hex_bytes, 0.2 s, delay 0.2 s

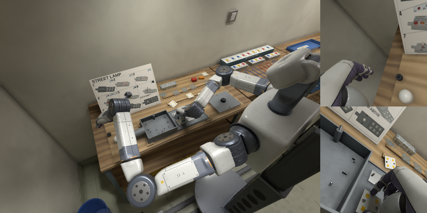R 102 803 637, -2 100 0, -39 0 92, 18, tips 16 24 124, 16 69 125, 7 45 62, -10 43 56, -22 42 51. L -276 652 491, 0 100 0, 94 0 -35, 96, tips 15 12 123, 21 -106 124, 4 -106 125, -13 -107 122, -28 -104 102. Base. Camera 854, -3 72 69, 100 4 0

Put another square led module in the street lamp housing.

8008008007FA806801F86800800800800800800800800800800800800800800800800800800800800800000800800800800800800800800800800800800800800800800800800
